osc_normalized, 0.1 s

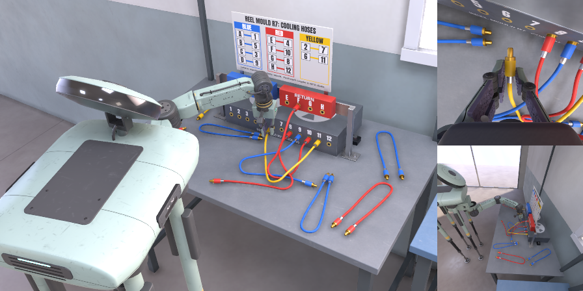R 818 -186 96, 19 0 -98, -1 -100 0, 16. Base. Camera -674 -620 1210, 73 32 -60, 32 -94 -11

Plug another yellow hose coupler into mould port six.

[0.030, 0.045, -0.028, -0.001, 0.002, -0.127, 1.00, 0.000, 0.000, 0.000]
